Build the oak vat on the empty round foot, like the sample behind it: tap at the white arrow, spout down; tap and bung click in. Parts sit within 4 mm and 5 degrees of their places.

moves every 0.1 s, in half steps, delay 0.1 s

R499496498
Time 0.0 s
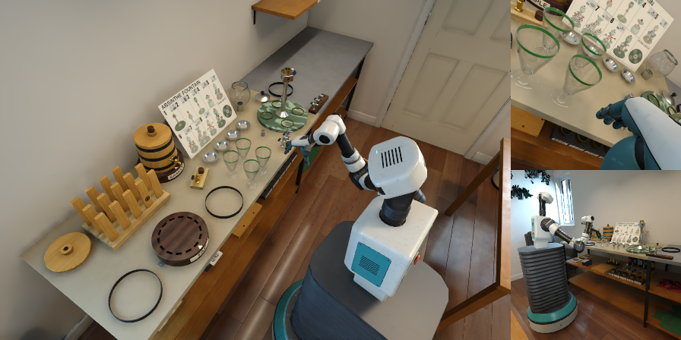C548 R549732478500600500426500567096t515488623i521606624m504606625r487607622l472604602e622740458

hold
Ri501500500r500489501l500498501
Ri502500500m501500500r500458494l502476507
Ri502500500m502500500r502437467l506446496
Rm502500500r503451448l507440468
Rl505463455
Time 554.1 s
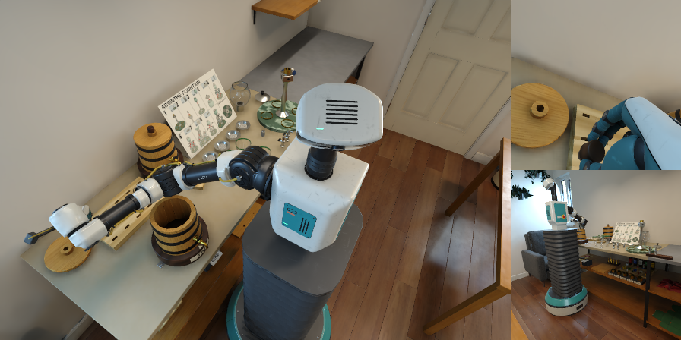C548 R355723376501600500440500580020t516528624i520564625m504564625r490540566l478539560e430692409

R490504501500488500500
R473514502500474500500
R457524504501458502500
R447530505501448502500
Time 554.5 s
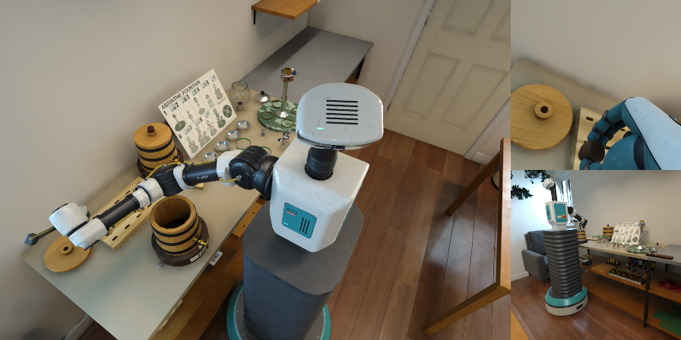C548 R352725376501600500431501572020t516528624i520564625m504564625r490540566l478539560e430691411

R440536503498442501500
R439536504498440501500
R439536504499440502500
R439536504499440504500
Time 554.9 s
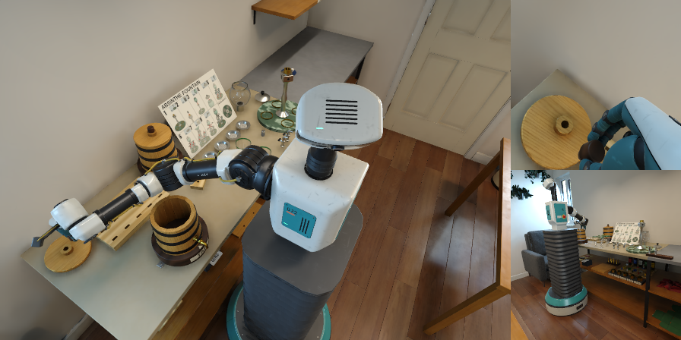C548 R341732377501600500410501544020t516528624i520564625m504564625r490540566l478539560e430689413

R444536500499444502500
R450532500499450502500
R463530501499462502500
R473528502501474502500
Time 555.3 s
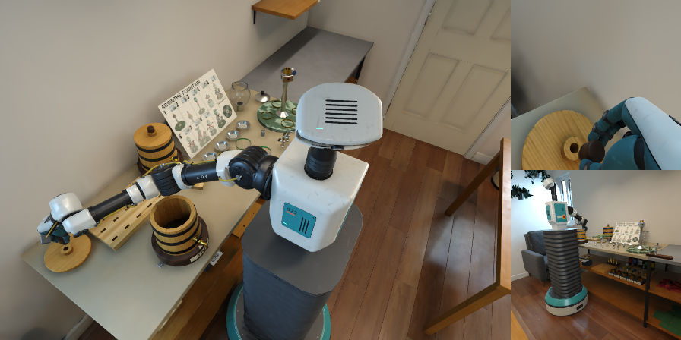C548 R329739377501600500400501507020t516528624i520564625m504564625r490540566l478539560e429691407

R489518499501486502500
hold
hold
hold
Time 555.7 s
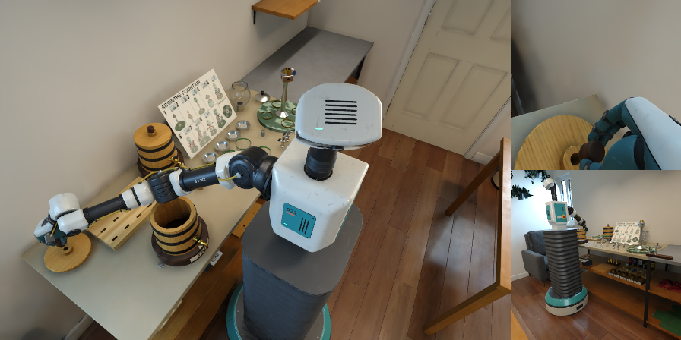C548 R325744378500600500400500494020t516528624i520564625m504564625r490540566l478539560e428692401

hold
hold
hold
R506494500
hold
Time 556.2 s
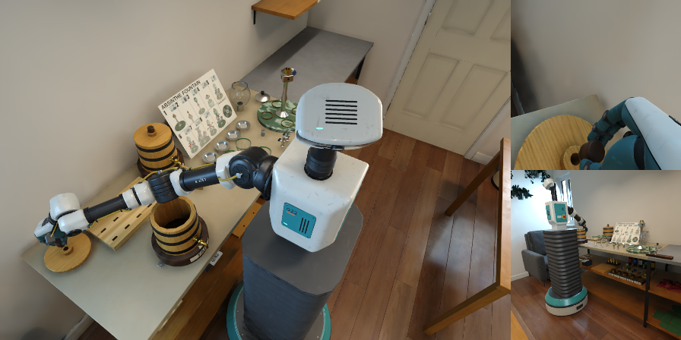C548 R325744377500600500400500494020t516528624i520564625m504564625r490540566l478539560e428692402

hold
hold
R502512501
R502526501
R504526499501500502500
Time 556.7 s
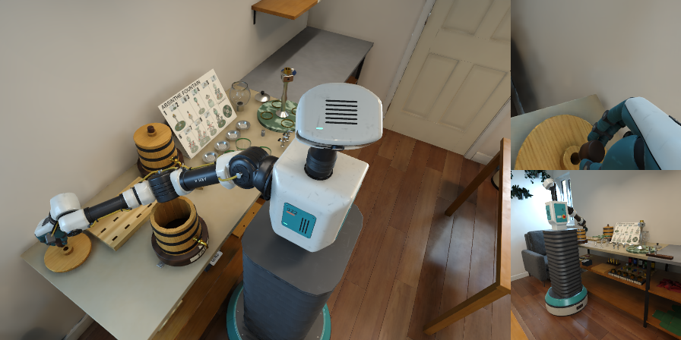C548 R325745378500600500400500494020t516528624i520564625m504564625r490540566l478539560e428692401

R504514501
R504510501
R504510501
R504508501
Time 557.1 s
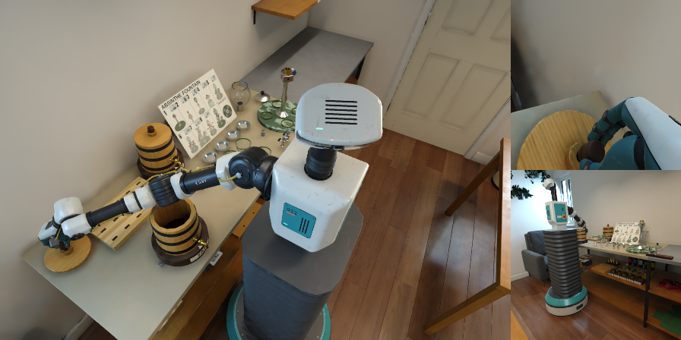C548 R325750378499600500400499494020t516528624i520564625m504564625r490540566l478539560e429694399

R504508501
hold
hold
hold
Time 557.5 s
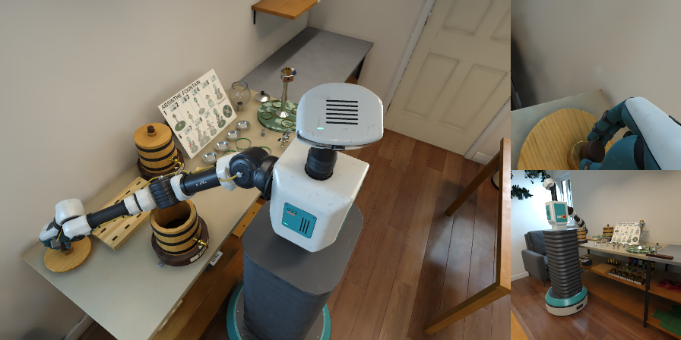C548 R325751378499600500400499494020t516528624i520564625m504564625r490540566l478539560e429694397

Rt499501500i501500500m500500501
Rt500501500i500500501m500499500
Rt500498500i500502500m500502500
Rt500496500i499504500m500504500
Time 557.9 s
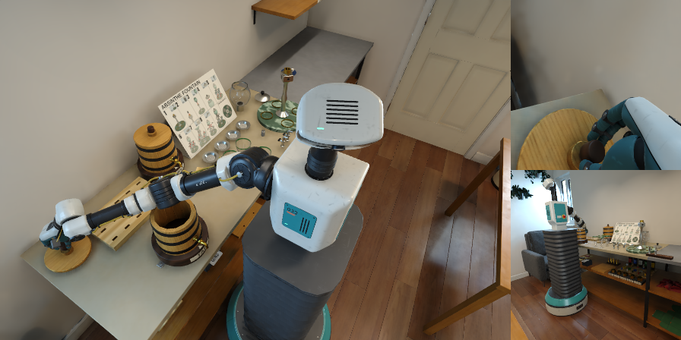C548 R325752378499600500400499494023t516527625i521565626m504564625r490540566l478539560e429694397

Rt500494500i500507500m500507500
Ri502506500m501506500
Rt499498500
Ri502501500m501502500
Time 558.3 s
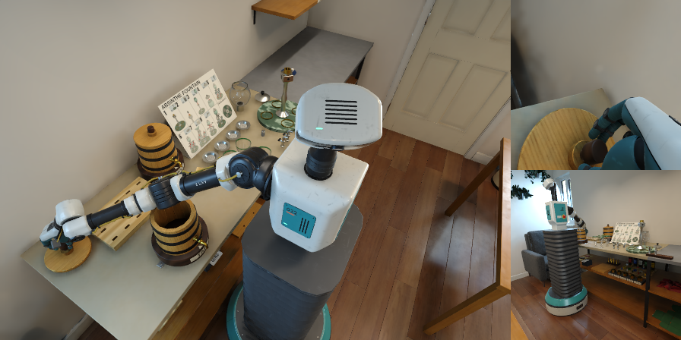C548 R325752378499600500400499494035t516521625i522572626m505571625r490540566l478539560e429694397

Rm501501500
Ri501500500
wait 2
R504484501
R504464501499500498500
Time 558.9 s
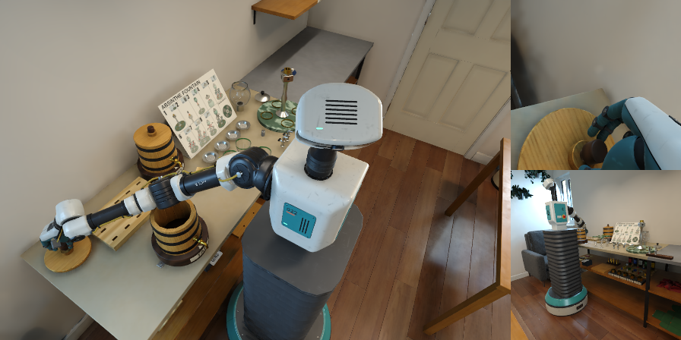C548 R325751378499600500400499494036t515521625i523572625m506572625r490540566l478539560e429694398

R513454502499502498500
R533464507
R543488506
R532506503
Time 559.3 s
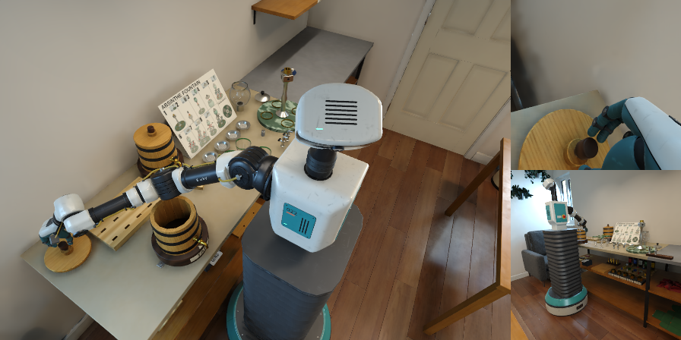C548 R329746379500600500400500495036t515521625i523572625m506572625r490540566l478539560e430692410

R517516501
R508522500
R506528500
R505532503i500501500
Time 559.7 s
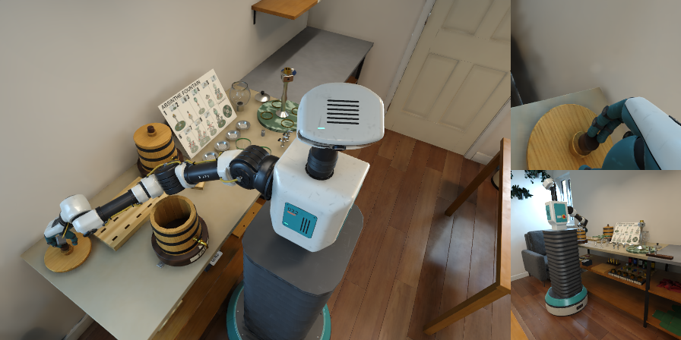C548 R331748378499600500400499495036t515521625i524572625m506572625r490540566l478539560e431693411

R503528503
R507532502
R509534502i500502501
hold
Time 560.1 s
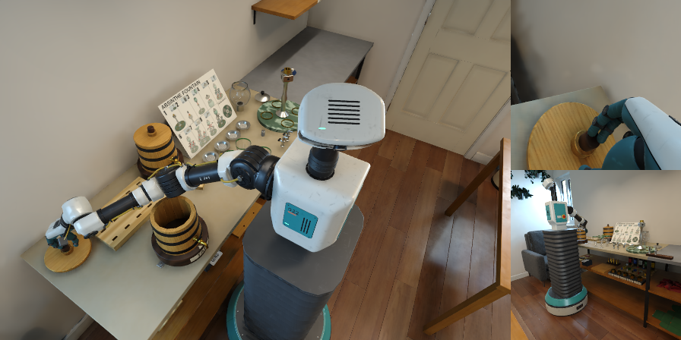C548 R330750378497600500400497495035t515521625i524572624m506571624r490540566l478539560e431694409

Rm501502502
hold
Ri500501502
R509520502m500503502
R509506502
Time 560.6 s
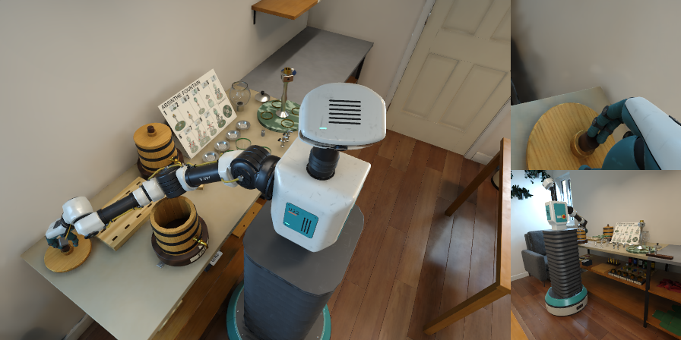C548 R330749378497600499400497495035t515521625i524572626m506571625r490540566l478539560e432694409

R501498502i500502501
R487492500
R477494499
R474504495i500501499
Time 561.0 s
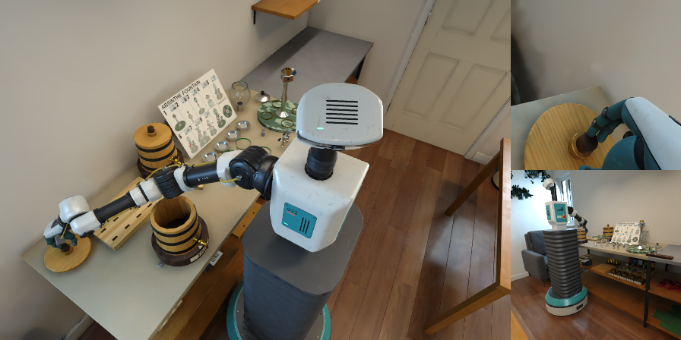C548 R328749379500600500400500495037t515521625i524573627m506574626r490540566l478539560e430693405

R482514495i500499499m500499499
R494522495
R502520499
hold
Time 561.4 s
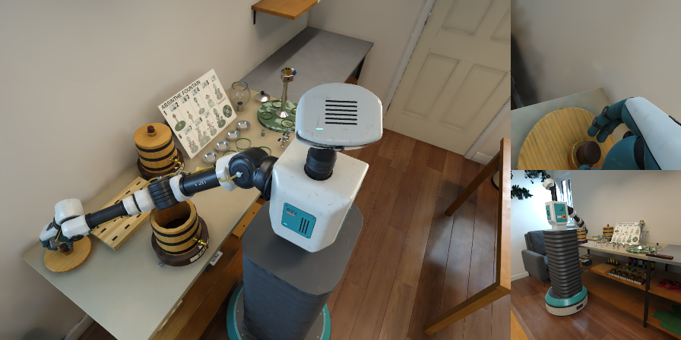C548 R325753378500600500400500495036t515521625i524573626m506573625r490540566l478539560e428694397

R504498501
hold
hold
Rt501510500i497490500m498490500
hold
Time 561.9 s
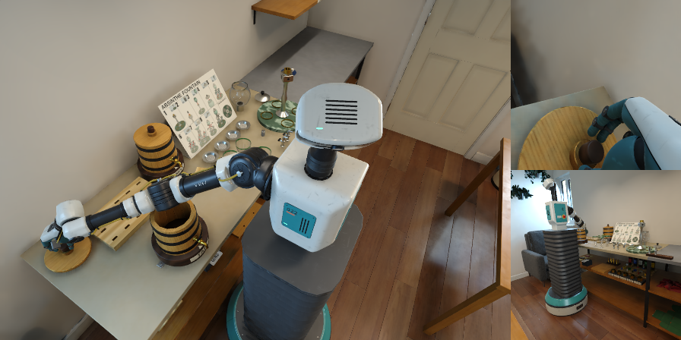C548 R325754378500600500400500495032t515523625i523570626m506570626r490540566l478539560e428694395

hold
Rt501507499i500496500m499496500
Rt501510498i500493499m499495499
Rt501513496i500491497m500493498
Rt502516495i500489496m501492497
